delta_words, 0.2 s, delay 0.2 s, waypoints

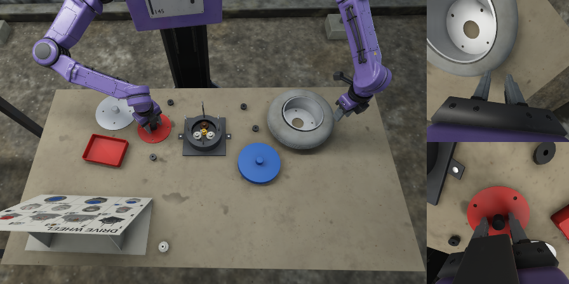R -275 935 508, 0 100 0, -72 0 -69, 46. L 433 831 484, 0 100 0, 90 0 43, 32. Base. Camera 957, -3 91 42, 100 3 0

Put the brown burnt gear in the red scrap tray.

R left 1 up 26 tipaway 0 L away 1 ccw 1 B500500500
